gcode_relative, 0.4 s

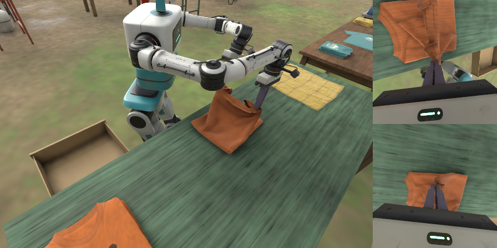R 568 -202 978, -4 -8 -100, -63 -77 9, 5. L 397 -58 977, -22 -29 -93, -59 -72 36, 3. Base. Camera 328 -949 1544, -8 70 -71, 99 16 4

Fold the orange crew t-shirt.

T1 G91 G1 X14.2 Y16.2 Z-32.4 A-2.7 B3.1 C-0.1 S6.9
T2 G91 G1 X13.2 Y16.9 Z-33.1 A0.2 B0.5 C-0.1 S0.0
